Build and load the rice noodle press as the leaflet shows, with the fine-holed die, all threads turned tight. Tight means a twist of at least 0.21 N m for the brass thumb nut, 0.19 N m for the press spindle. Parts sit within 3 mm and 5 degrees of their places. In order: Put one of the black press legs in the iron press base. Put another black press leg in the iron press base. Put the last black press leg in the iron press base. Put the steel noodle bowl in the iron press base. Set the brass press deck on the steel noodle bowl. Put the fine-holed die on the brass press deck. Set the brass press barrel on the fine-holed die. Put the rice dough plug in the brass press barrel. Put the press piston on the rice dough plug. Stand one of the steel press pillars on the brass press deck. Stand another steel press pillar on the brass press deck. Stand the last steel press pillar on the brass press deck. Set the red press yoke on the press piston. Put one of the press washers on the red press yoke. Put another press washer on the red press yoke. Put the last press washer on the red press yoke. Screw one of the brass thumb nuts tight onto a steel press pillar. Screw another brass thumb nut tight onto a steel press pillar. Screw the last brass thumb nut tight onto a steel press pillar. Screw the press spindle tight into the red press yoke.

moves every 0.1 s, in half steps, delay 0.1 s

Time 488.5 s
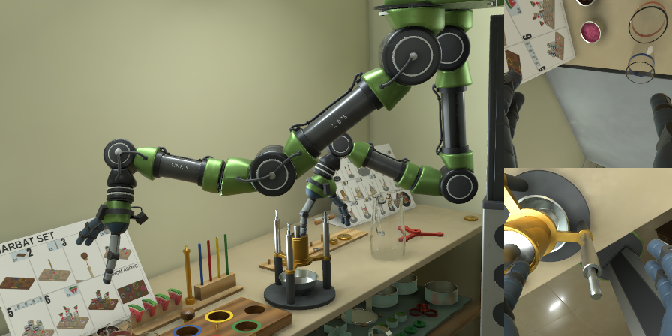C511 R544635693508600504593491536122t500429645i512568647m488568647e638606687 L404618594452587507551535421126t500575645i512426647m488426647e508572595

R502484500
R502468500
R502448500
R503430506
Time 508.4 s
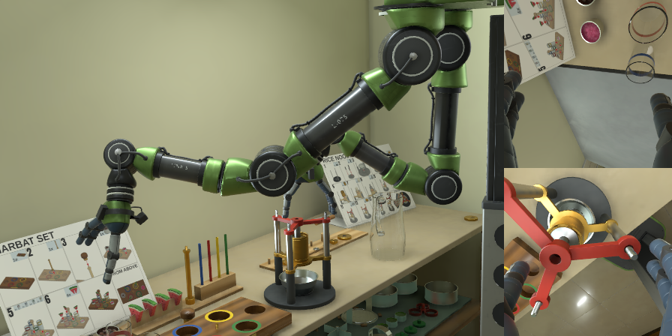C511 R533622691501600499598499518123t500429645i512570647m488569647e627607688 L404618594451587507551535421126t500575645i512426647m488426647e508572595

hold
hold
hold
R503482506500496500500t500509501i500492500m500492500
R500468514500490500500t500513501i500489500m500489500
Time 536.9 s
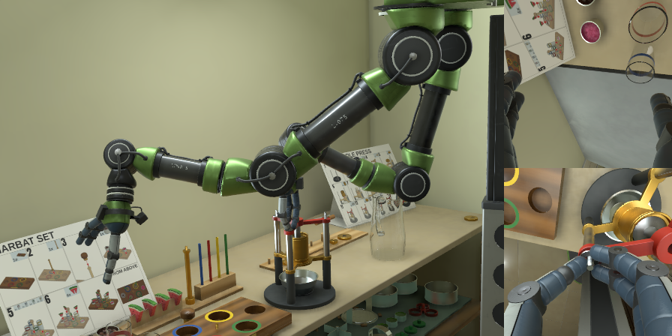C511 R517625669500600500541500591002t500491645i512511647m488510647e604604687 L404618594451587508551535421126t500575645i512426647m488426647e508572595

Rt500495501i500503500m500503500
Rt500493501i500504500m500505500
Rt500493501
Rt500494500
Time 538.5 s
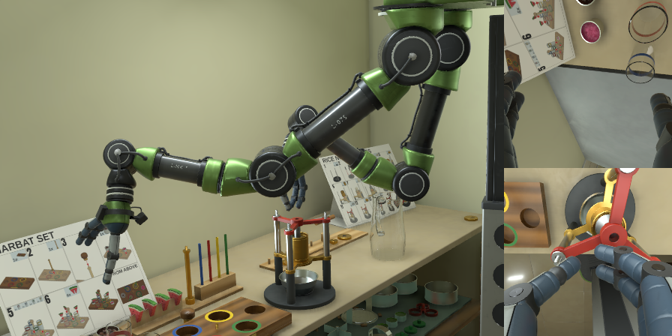C511 R522615684500600499563501577014t500484645i512515646m488515646e605604690 L404618594452587508551535421126t500575645i512426647m488426647e508572595

R553554661502560500500
R553560659502558500500
R550566657502556500500
R550568657502554500500
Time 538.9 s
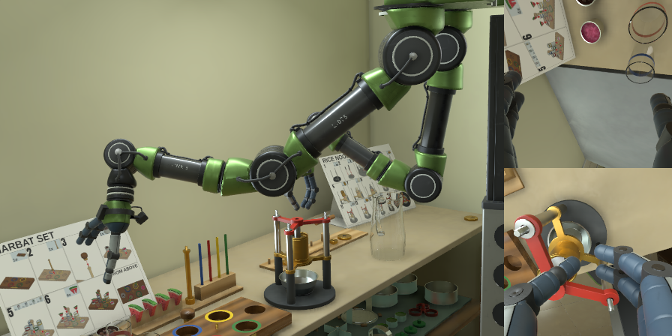C511 R530623710500600499586501552014t500484645i512515646m488515646e616606692 L404617594451587508551535421126t500575645i512426647m488426647e508572595

R550572657502554500500
R550572657502554500500
R552574655502554500500
R550576655502554500500
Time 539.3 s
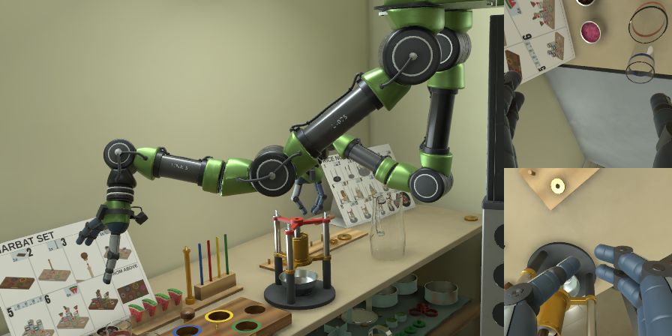C511 R537635735500600499597500523014t500484645i512515646m488515646e622607693 L404617594451587508551535421126t500575645i512426647m488426647e508572595

R550576653504554499500
R550578653504556499500
R550580651504556499500
R547580647502556500500
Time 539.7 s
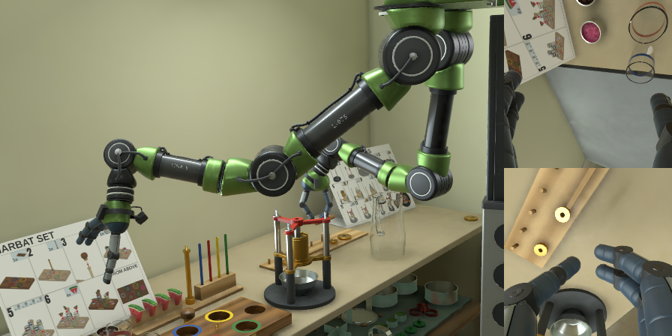C511 R545647760500600499600500493014t500484645i512515646m488515646e621606696 L404617594451587508551535421126t500575645i512426647m488426647e508572595

R544578636502556500500
R537574616502552500500
R530570589504544499500
R519560554504532499500
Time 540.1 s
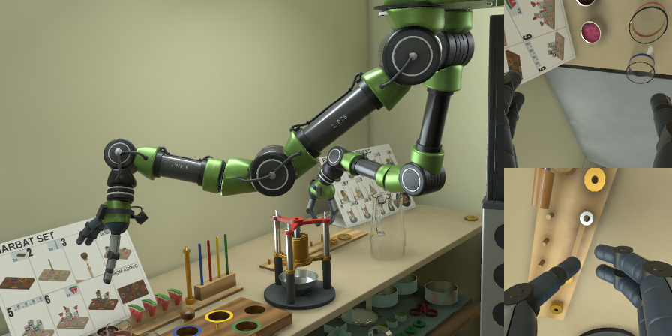C511 R552660781500600499593499463014t500484645i512515646m488515646e618605703 L404617594451587507551535421126t500575645i512426647m488426647e508572595

R510546527504520499500
hold
R500512502
hold
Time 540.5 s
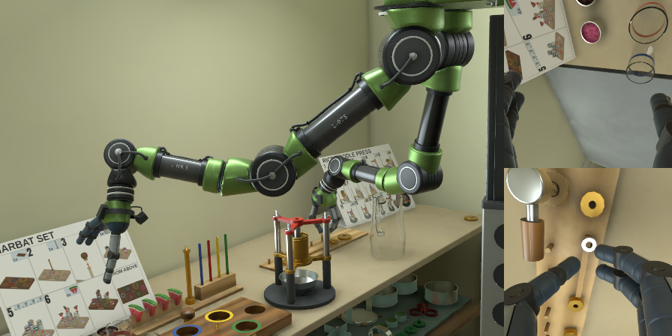C511 R554667787500600500588500452014t500484645i512515646m488515646e617604706 L404617594451587507551535421126t500575645i512426647m488426647e508572595

R502500500500500500500
hold
R502500500
R502512500
R504528498
R504542498
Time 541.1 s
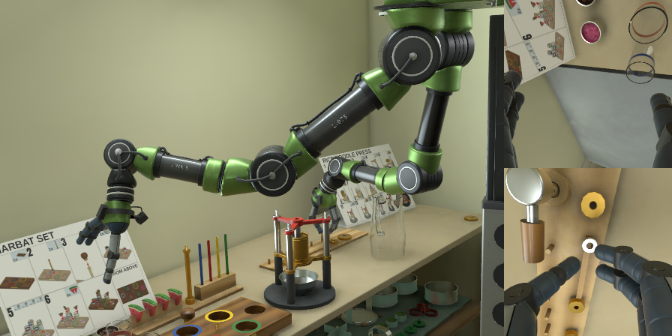C511 R554668787500600500588500452014t500484645i512515646m488515646e617604706 L404617594451587507551535421126t500575645i512426647m488426647e508572595

R504548498
R502544498
R502536500
R502522500
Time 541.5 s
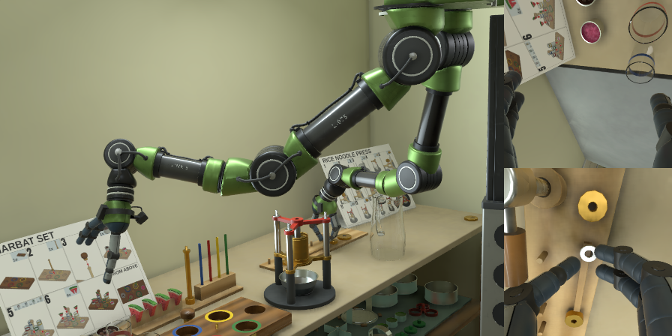C511 R554675786500600500588499452014t500484645i512515646m488515646e616604707 L404617594451587507551535421126t500575645i512426647m488426647e508572595

hold
R502504500
hold
hold
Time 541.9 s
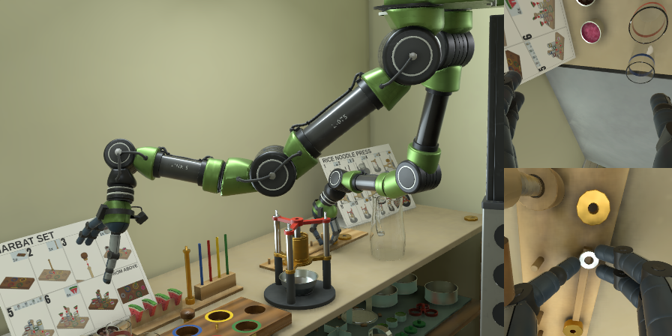C511 R554678786500600500588500452014t500484645i512515646m488515646e616604707 L404617594451587507551535421126t500575645i512426647m488426647e508572595

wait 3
R502498498
hold
hold
R500500498
R500502498
hold
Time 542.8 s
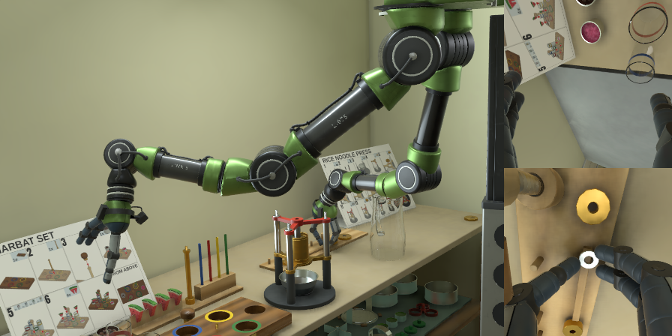C511 R554678786500600500588500452014t500484645i512515646m488515646e616604707 L404617594451587507551535421126t500575645i512426647m488426647e508572595

R502504500
hold
R502504500
hold
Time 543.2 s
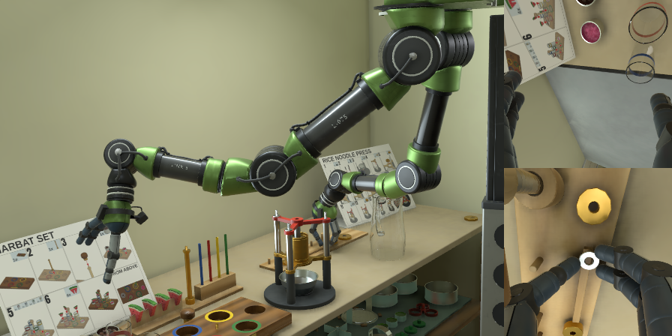C511 R554679786500600500588500452015t500484645i512515646m488515646e616604707 L404617594451587507551535421126t500575645i512426647m488426647e508572595

hold
R502502498
Ri500499500
Rt500501500
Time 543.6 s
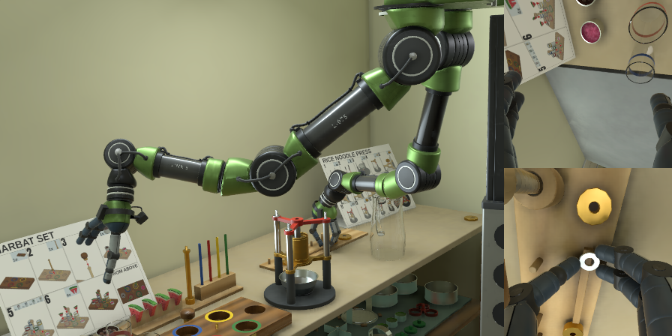C511 R554679786500600500588500452015t500483646i512516647m488515646e616604707 L404617594451587507551535421126t500575645i512426647m488426647e508572595

hold
hold
Rm500498500
Rm500495500
R502500500
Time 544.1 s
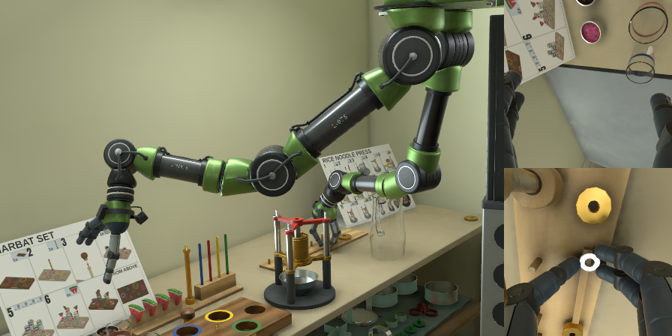C511 R554679786500600500588500452014t500484646i512515647m488515647e616604707 L404617594451587507551535421126t500575645i512426647m488426647e508572595

R502502500t500504499i500497499m500499499
Rt500512495i500492497m500494497
R502502500t500516493i500488495m500490495
R502502500i500489496
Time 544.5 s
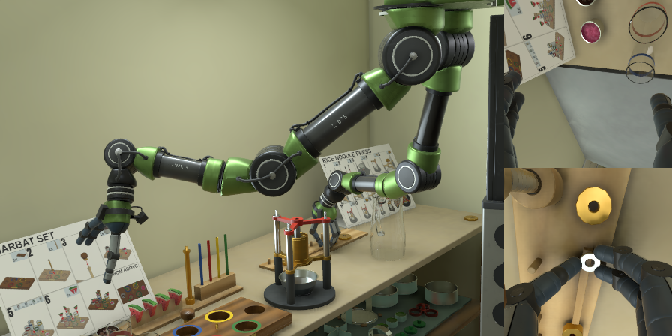C511 R554679786500600500588500452011t500486645i512514646m488513646e616604707 L404617594451587507551535421126t500575645i512426647m488426647e508572595

Ri500488496m500489496
R502502500t500515494i500487495m500487495
Rt500517492i500485494m500486494
Rt500518491i500484493m500484493
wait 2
R504504499t500517492
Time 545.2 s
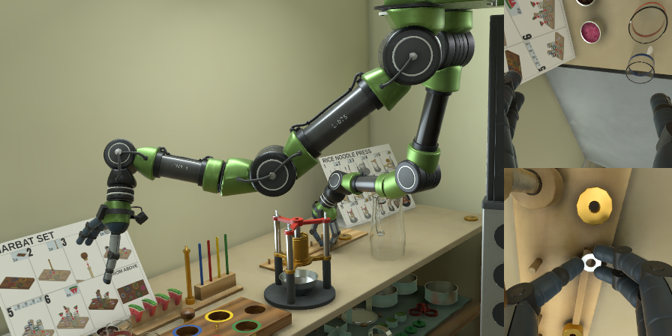C511 R553679786500600500588500452009t500487644i512514646m488513646e616604708 L404617594451587507551535421126t500575645i512426647m488426647e508572595

hold
R504502499
hold
hold
